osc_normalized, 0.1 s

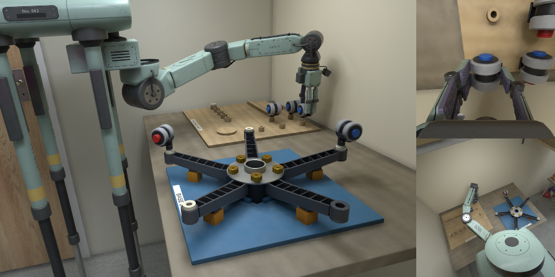R 840 -36 98, 3 11 -99, 2 99 11, 49. Base. Camera 181 -1066 419, 23 91 -35, 96 -26 -6

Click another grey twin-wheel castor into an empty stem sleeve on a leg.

[0.000, 0.000, 0.012, 0.000, 0.000, 0.000, 0.34, 0.000, 0.000, 0.000]
